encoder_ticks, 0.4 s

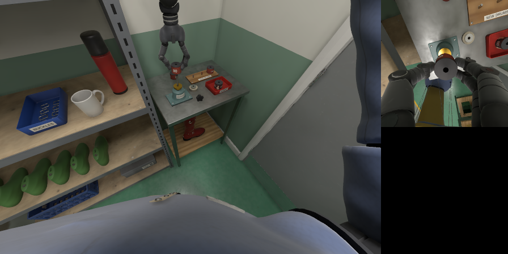R joints 122 1 -112 87 -71 33 -113, 757 171 1041, 0 0 -100, 31 -95 0, 40, tips 0 -31 176, 15 31 178, -15 32 178. Torso joints 592. Base. Camera 129 8 1397, 57 8 -82, 13 -99 0
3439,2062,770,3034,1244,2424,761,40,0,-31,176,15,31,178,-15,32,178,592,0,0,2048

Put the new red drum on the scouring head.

3433,2062,769,3038,1247,2417,765,26,0,-16,171,15,18,175,-15,18,175,592,0,0,2048
